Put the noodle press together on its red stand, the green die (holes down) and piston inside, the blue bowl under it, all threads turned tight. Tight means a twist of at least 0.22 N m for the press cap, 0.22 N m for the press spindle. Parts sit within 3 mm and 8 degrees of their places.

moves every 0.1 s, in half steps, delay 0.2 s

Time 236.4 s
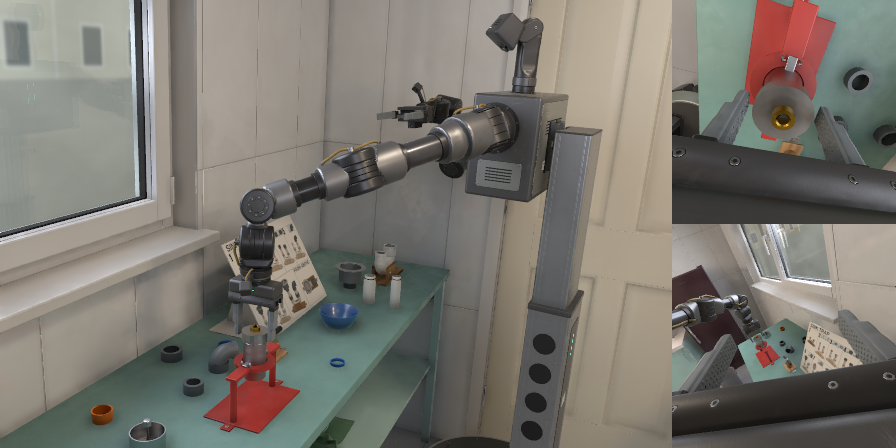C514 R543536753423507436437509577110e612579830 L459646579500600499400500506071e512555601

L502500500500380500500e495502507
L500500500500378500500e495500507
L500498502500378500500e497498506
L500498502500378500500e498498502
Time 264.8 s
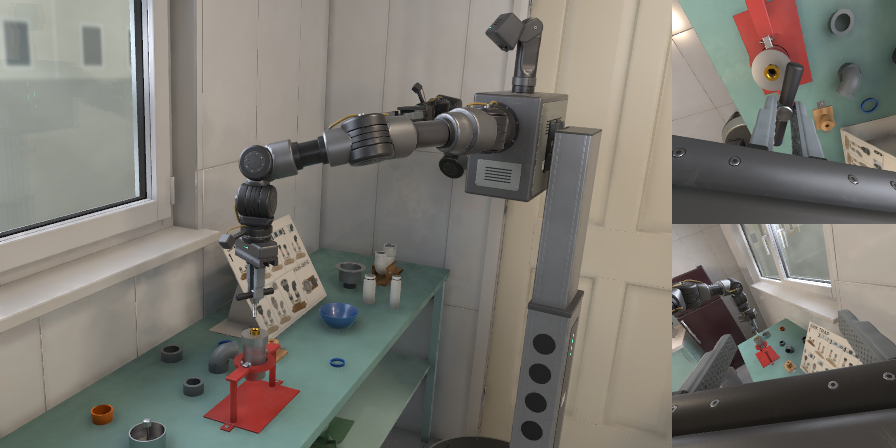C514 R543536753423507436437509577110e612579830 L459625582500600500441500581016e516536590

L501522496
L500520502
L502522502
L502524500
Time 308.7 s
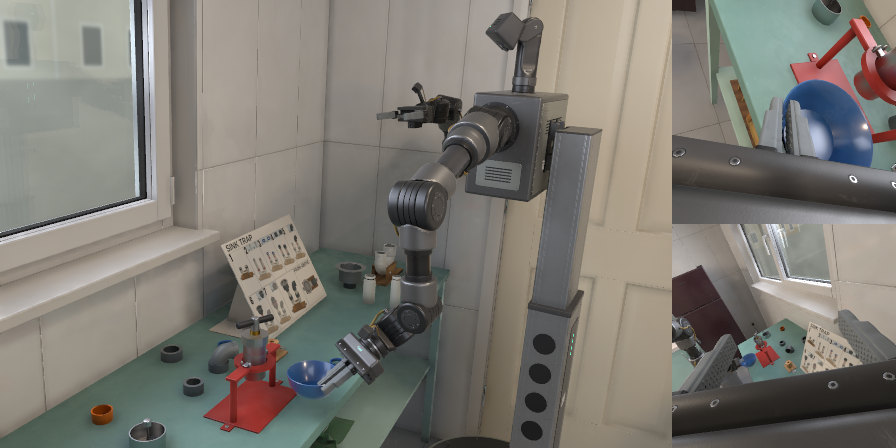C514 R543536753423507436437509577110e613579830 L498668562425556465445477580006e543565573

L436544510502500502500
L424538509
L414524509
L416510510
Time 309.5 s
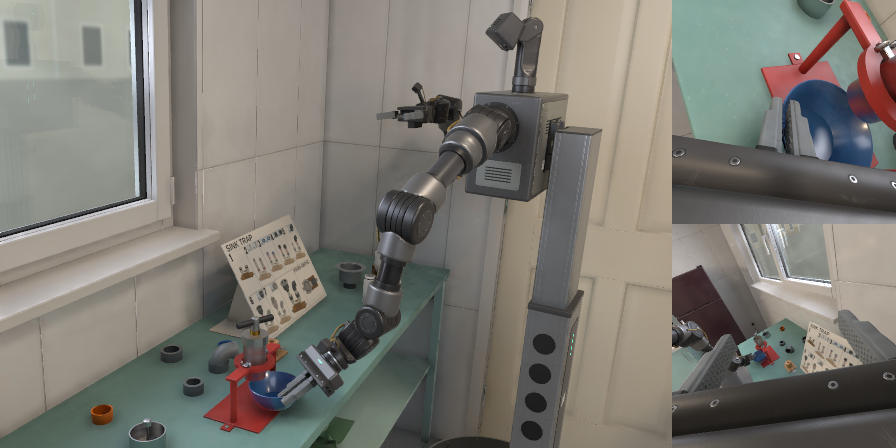C514 R543536753423507436437509577110e613579830 L471677565424555465445476580006e537574582

L471504504
L481504504
L492504501
hold
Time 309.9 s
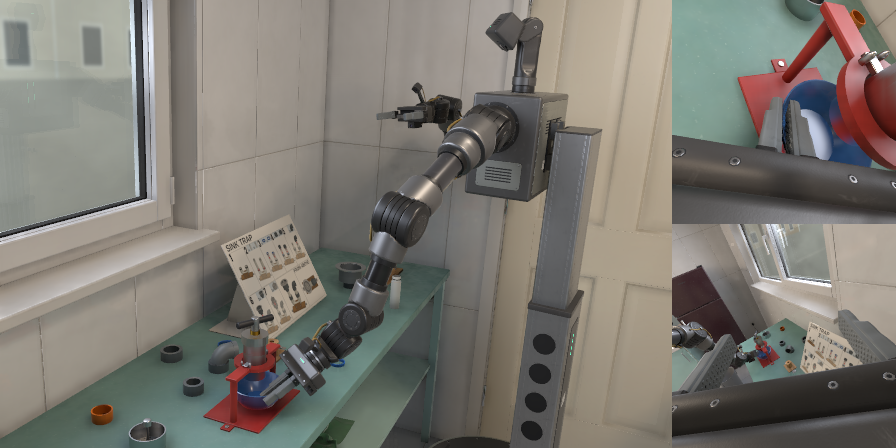C514 R543536753423507436437509577110e613579830 L465678565425556465445476580006e536577585

hold
hold
L500500500500500500515
hold
hold
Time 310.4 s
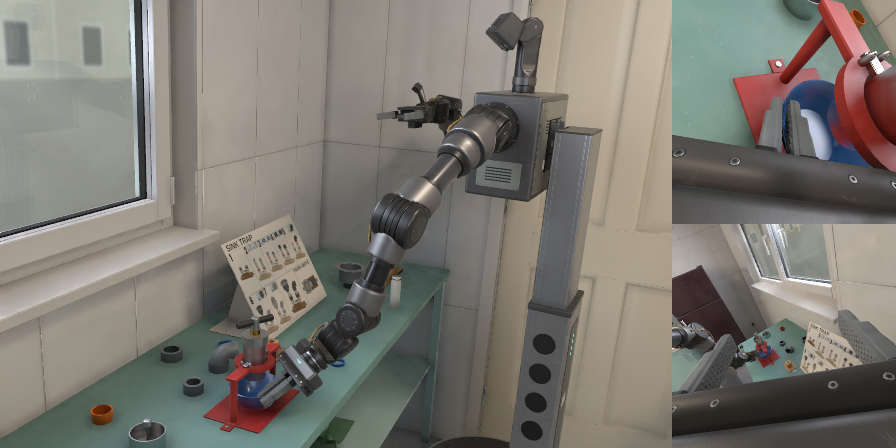C514 R543536753423507436437509577110e613579829 L465678566424555465445476580006e536577585

hold
hold
hold
L513490506
L536472517
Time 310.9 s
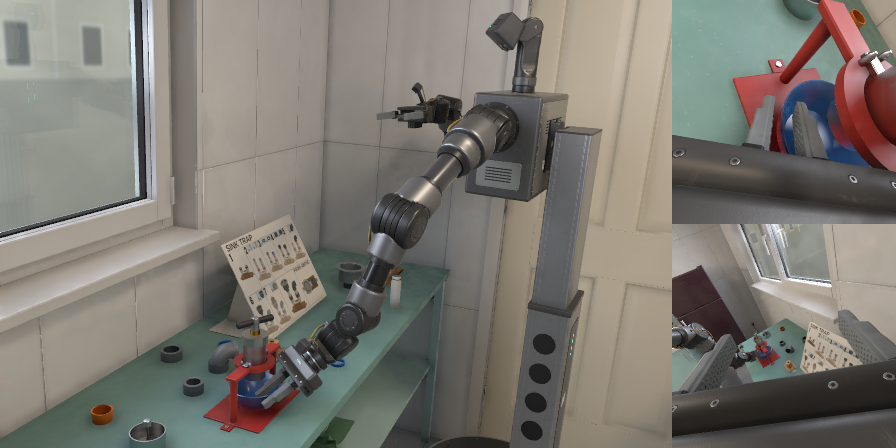C514 R543536753423507436437509577110e613579830 L465678566424556465445476580021e536577585

L553462525
L559466530
L560472534
L567472541
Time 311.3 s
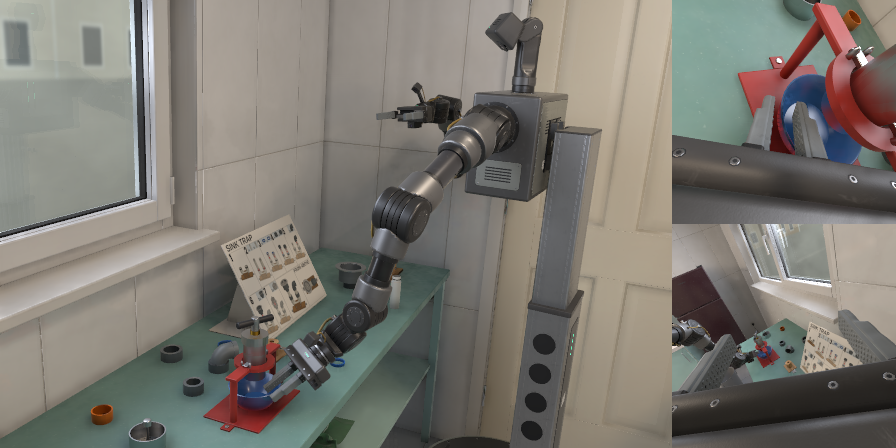C514 R543536753423507436437509577110e613580829 L472673569425556465445476580021e537570580

L576466536
L580456522
L578450506
L571450497
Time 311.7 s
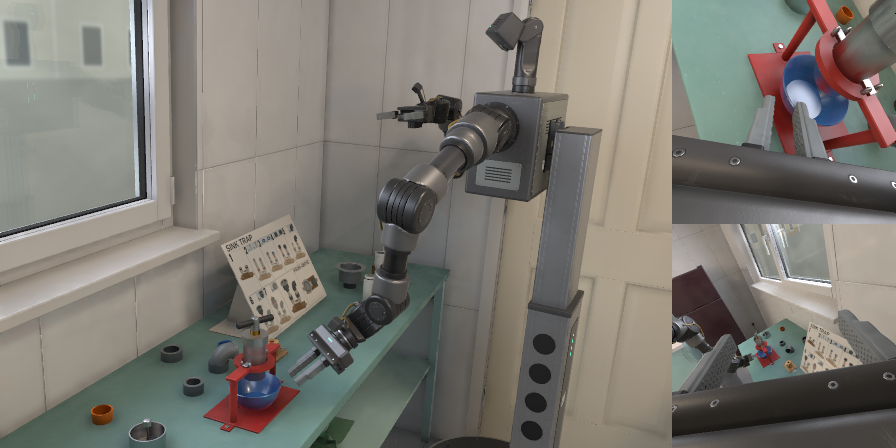C514 R542536753423507436437509577110e613580829 L488666577425556465445476580021e539565576

L557458493e507486489
L543468493e503492494
L525482497
L510492499
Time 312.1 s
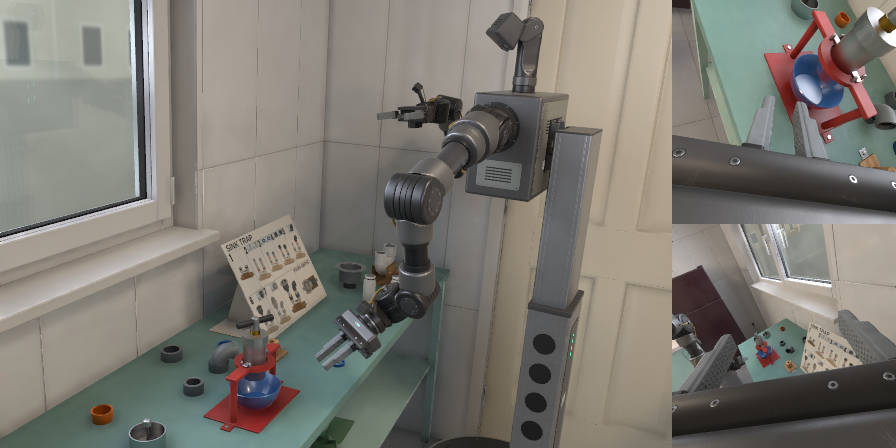C514 R543536753423507436437509577110e613580829 L499658576425556465445476580021e541561573

L502498500
hold
hold
hold
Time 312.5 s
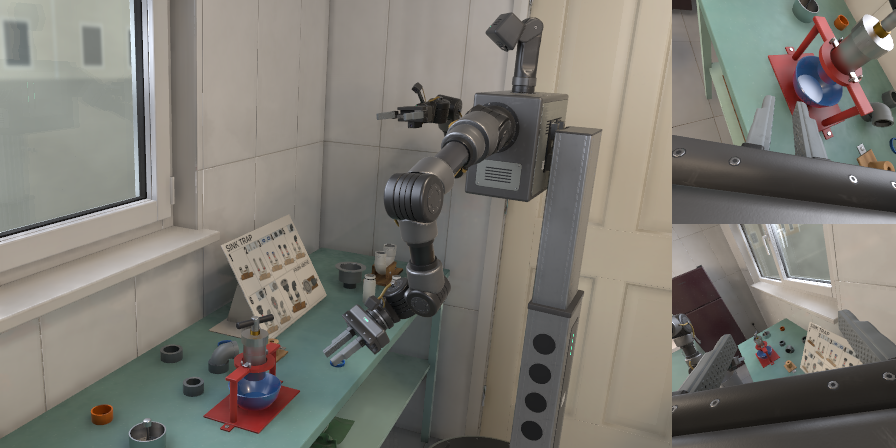C514 R543536753423507436437509577110e613579830 L501656576425556465445476580021e541561573

hold
hold
hold
hold
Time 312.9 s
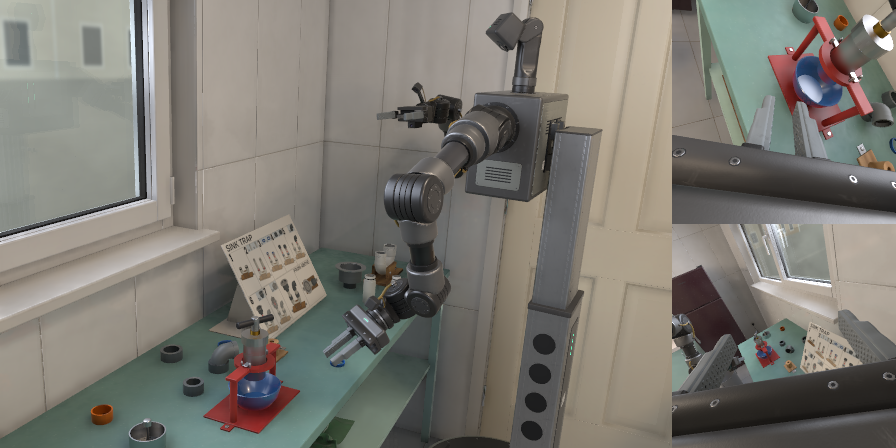C514 R543536753423507436437509577110e613579830 L501656576424556465445476580021e541561573

hold
hold
hold
hold
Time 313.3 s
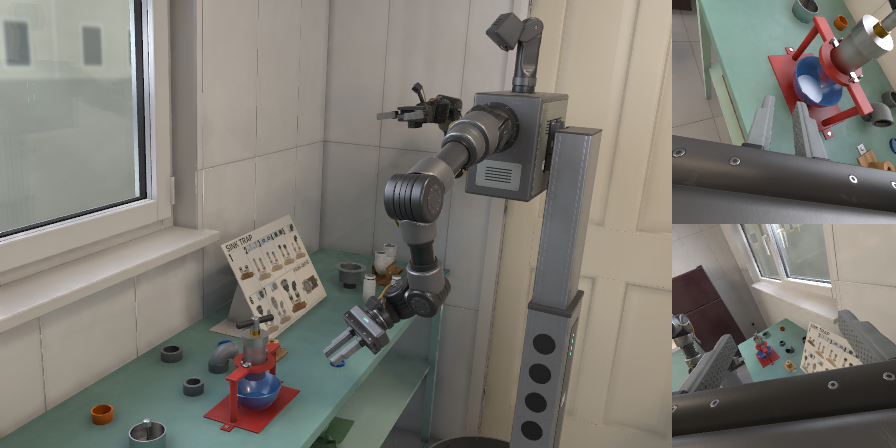C514 R543536753423507436437509577110e613579830 L501656576424555465445476580021e541561573

done
